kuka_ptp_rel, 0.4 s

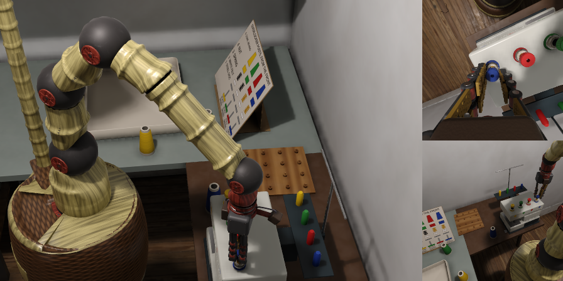R joints 55 2 30 100 1 49 167, 317 -405 277, 0 1 -100, 68 74 1, 24. Torso joints 253. Base. Camera -168 -1185 1521, 33 65 -69, 89 -46 0

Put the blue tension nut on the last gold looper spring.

PTP_REL {A1 0.04, A2 0.00, A3 -0.03, A4 -0.05, A5 0.00, A6 0.06, A7 -0.03}
GRIP(39.3)
